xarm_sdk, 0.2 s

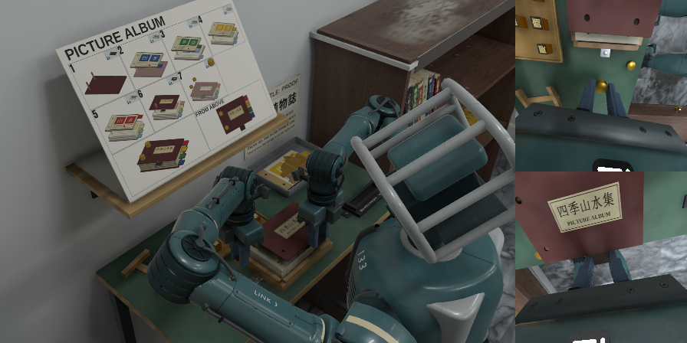R 291 -126 89, -1 0 -100, -16 -99 1, 29. L 401 38 105, 0 -1 -100, -94 33 0, 21. Base. Camera -75 708 970, 43 -67 -61, -84 -54 0
right.set_servo_cartesian([291.3, -125.6, 89.1, 179.7, 0.4, -9.4])
right.set_gripper_position(225)
left.set_servo_cartesian([400.6, 37.9, 105.4, -179.9, -0.3, -109.4])
left.set_gripper_position(160)
base.move(0.0, 0.0, 0.0)

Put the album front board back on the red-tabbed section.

right.set_servo_cartesian([293.1, -113.6, 88.6, 179.8, 0.3, -9.4])
right.set_gripper_position(10)
left.set_servo_cartesian([400.6, 37.7, 105.7, -179.9, -0.3, -109.4])
left.set_gripper_position(0)
base.move(0.0, 0.1, 0.0)
